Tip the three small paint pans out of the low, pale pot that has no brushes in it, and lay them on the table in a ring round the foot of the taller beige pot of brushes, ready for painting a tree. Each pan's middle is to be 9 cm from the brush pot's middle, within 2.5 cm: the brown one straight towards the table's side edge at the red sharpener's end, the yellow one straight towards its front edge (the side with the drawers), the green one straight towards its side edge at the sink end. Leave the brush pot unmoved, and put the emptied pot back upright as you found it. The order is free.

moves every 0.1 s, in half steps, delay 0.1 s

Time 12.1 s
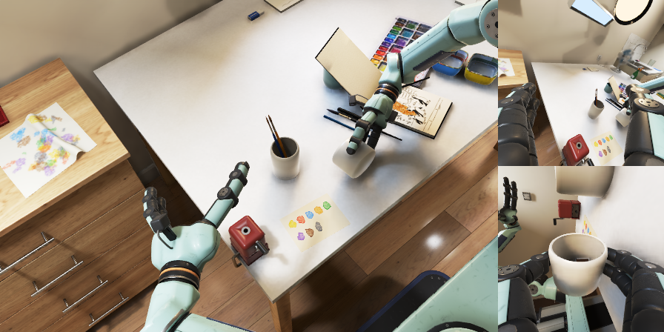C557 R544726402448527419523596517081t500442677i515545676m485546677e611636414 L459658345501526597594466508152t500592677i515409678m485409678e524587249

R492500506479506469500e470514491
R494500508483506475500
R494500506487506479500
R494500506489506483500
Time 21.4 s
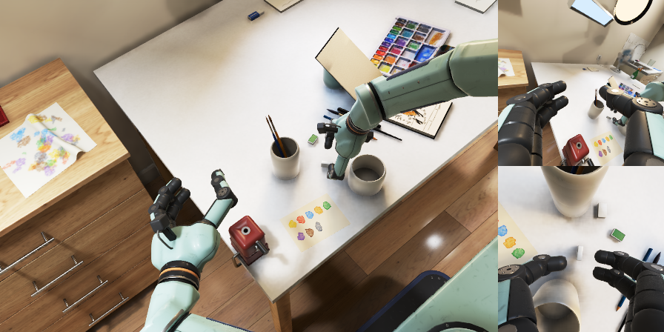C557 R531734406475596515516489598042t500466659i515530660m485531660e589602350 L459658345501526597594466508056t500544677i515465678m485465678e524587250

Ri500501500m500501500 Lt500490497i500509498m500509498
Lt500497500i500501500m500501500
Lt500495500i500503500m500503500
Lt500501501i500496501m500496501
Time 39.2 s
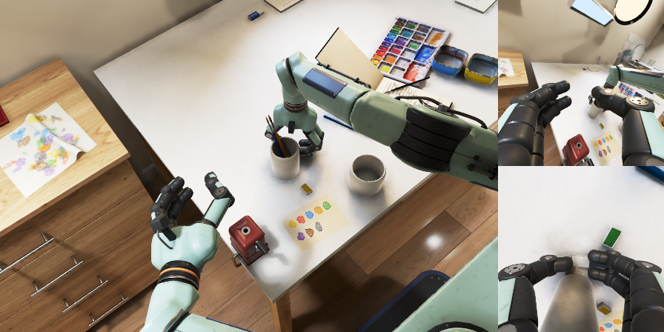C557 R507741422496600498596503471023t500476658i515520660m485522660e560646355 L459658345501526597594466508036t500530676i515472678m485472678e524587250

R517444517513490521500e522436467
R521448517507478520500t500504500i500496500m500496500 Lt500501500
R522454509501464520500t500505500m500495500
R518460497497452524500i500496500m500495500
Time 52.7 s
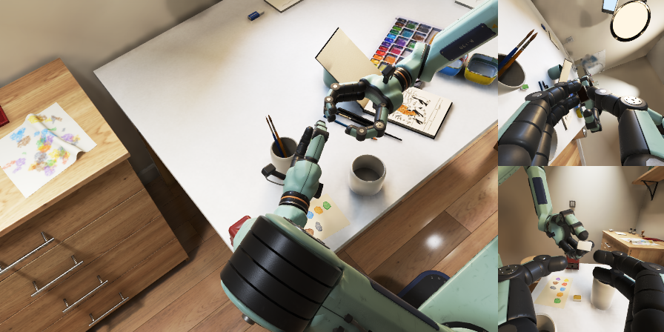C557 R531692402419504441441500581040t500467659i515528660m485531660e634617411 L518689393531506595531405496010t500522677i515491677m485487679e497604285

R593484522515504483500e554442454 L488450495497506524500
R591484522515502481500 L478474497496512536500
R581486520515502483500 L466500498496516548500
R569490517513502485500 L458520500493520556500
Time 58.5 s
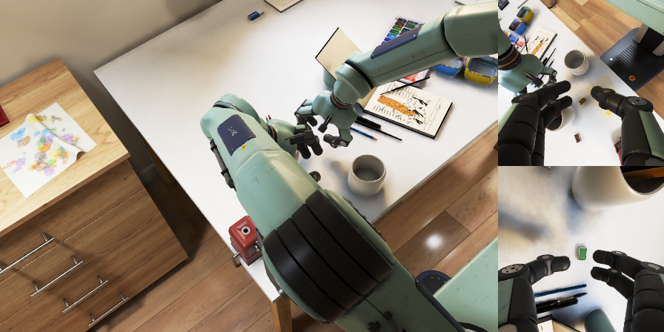C557 R524733427474595518424468556034t500471659i515527660m485527660e595608375 L514694375553582522504523403034t500529677i515473678m485473678e508597287

L446530457
L447528472
L455518484
L463496486
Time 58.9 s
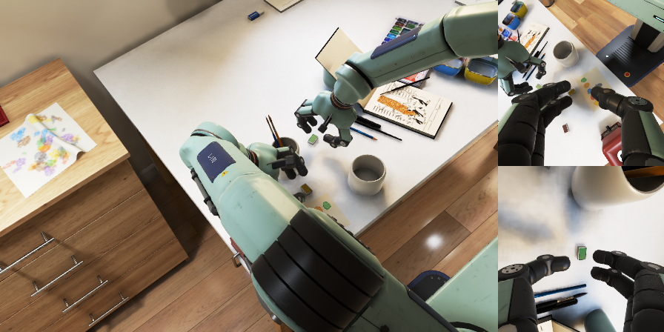C557 R524733427474595518424468556034t500471659i515527660m485527660e595608375 L504699366553582522504523403034t500529677i515473678m485473678e505598284

L465472480
L464450466
L460434452
L462432448
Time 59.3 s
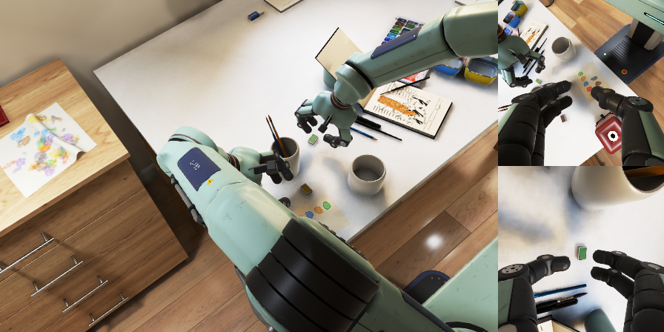C557 R524733427474595518424468556034t500471659i515527660m485527660e595608375 L496694361553582522504523403034t500529677i515473678m485473678e504598281

L466442452
L476458467
L485472479
L492486490
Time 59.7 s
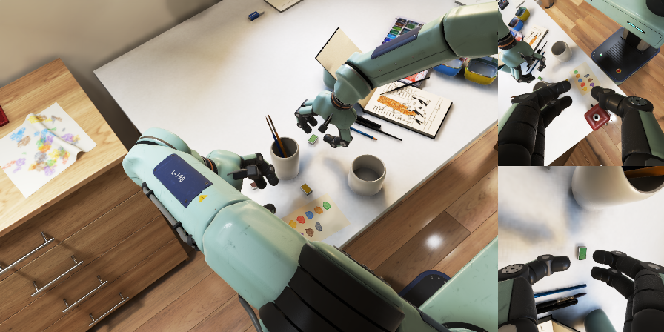C557 R524733427474595518424468556034t500471659i515527660m485527660e595608375 L488681352553582522504523403034t500529677i515473678m485473678e507595274

hold
hold
hold
R498504502498500494500
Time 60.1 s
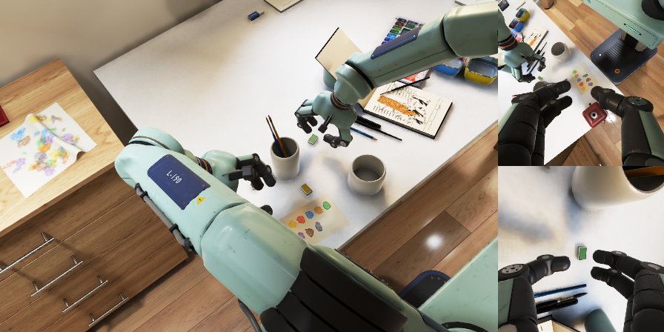C557 R524733427474595518424468556034t500471659i515527660m485527660e595608375 L487680350553582521504523403034t500529677i515473678m485473678e507595273

R494510506493500488500
R488518509487500481500
R487526513481500475500
R485530513481500473500
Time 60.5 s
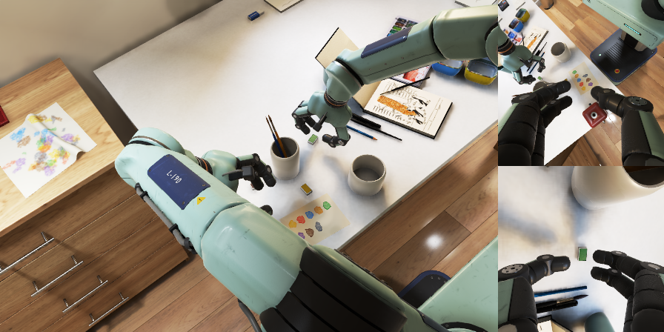C557 R523735428482597513422477558034t500471659i515527660m485527660e591612376 L487680350553582521504523403034t500529677i515473678m485473678e507595273

R487532511483500475500 L500498500
R492528506489500483500
R496522504494500492500
R498514500
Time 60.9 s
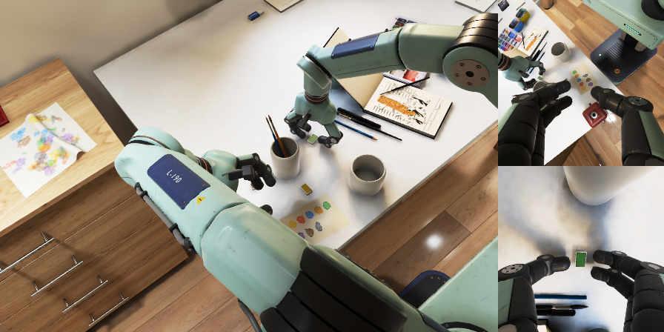C557 R521742430499600501419498559034t500471659i515527660m485527660e581627381 L487680350553582521504523403034t500529677i515473678m485473678e507595273

R500508500
hold
hold
hold
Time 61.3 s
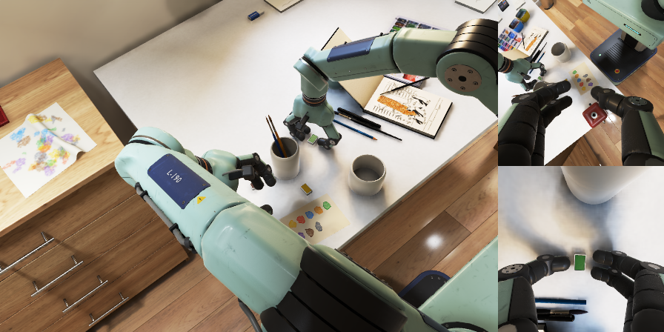C557 R520744430500600500419500559034t500471659i515527660m485527660e580629382 L488680350553582521504523403034t500529677i515473678m485473678e507595273

Rt500503500i500497500m500496500
Rt500504500i500495500m500495500
Rt500504500m500495500
Rt500503500i500495500m500495500
Rt500503500i500495500m500495500
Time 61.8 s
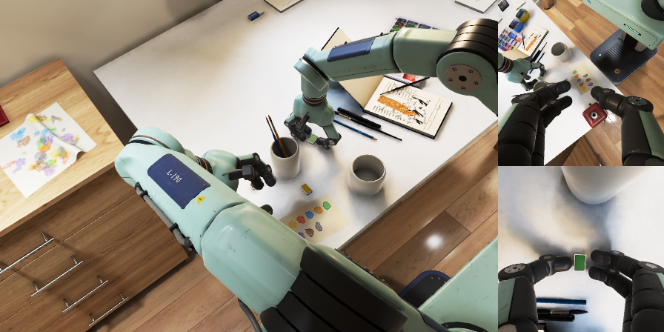C557 R520744430500600500419500559026t500475659i515524660m485523660e580629382 L488680350553582521504523403034t500529677i515473678m485473678e507595273

Rt500503500m500495500
Rt500503500i500495501m500495500
Rt500504500i500495501m500495500
Rt500499500i500495500m500498500
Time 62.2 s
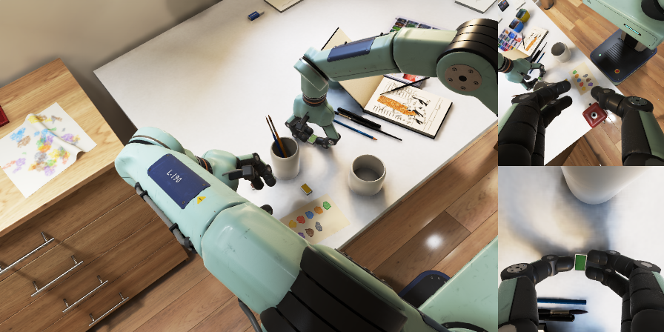C557 R520744430500600500419500559019t500478659i515519660m485518660e580629382 L488680350553582521504523403034t500529677i515473678m485473678e507595273

Rt500501499i500500499m500499499
Rt500503497i500499498m500498498
hold
Rt500504498i500497499m500497499
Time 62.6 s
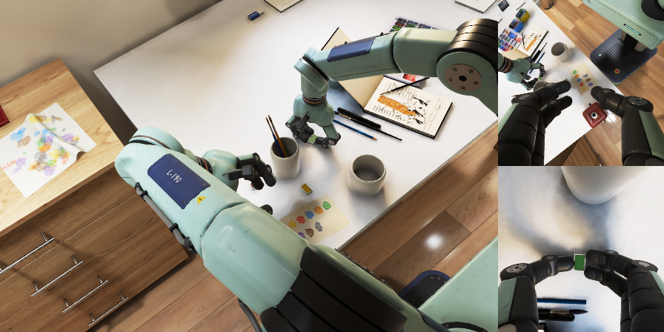C557 R520744430500600500419500559016t500478659i515517660m485516660e580629382 L487680350553582521504523403034t500529677i515473678m485473678e507595273

hold
Rt500503499
hold
hold
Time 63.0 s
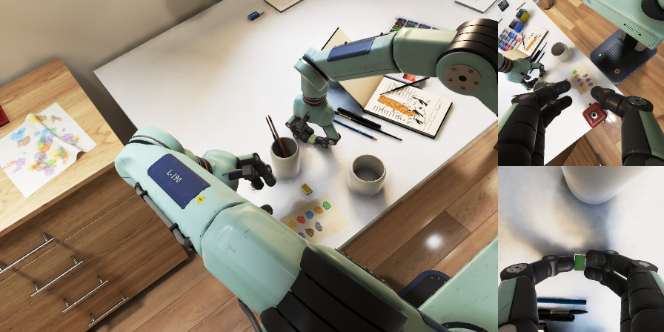C557 R520744430500600500419500559015t500479658i515517660m485516660e580629382 L488680350553582521504523403034t500529677i515473678m485473678e507595273

R500498500
R500494500
R498486496498502500500
R497482488498504500500
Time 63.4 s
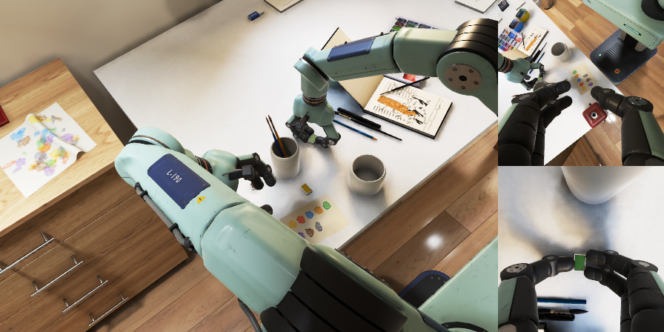C557 R520743430500600500419500559015t500479658i515517660m485516660e580629382 L487680350553582521504523403034t500529677i515473678m485473678e507595273

R495482478500508500500
R491486470500512500500
R490496465500512500500
R489508467500512500500
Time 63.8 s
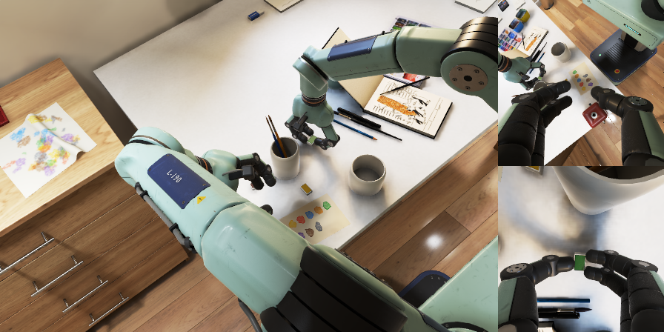C557 R519740426500600500423500564015t500479658i515517660m485516660e580626379 L488680350553582521504523403034t500529677i515473678m485473678e507595273

R493516476500508500500
R495516486500504500500
R498514494500502500500
R500510498
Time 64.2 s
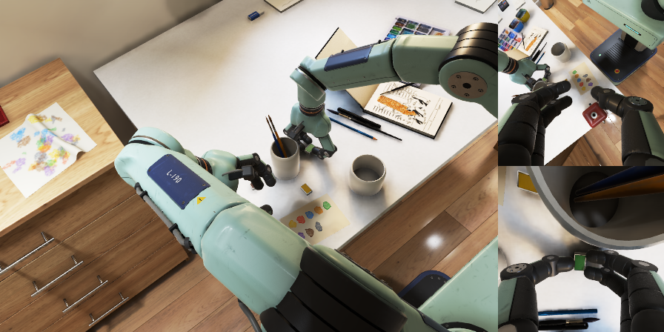C557 R517742420500600500427500568015t500479658i515517660m485516660e578626376 L487680350553582521504523403034t500529677i515473678m485473678e507595273

hold
hold
hold
R500500498t500502499i500499499m500499499
Rt500501500i500499500m500499500
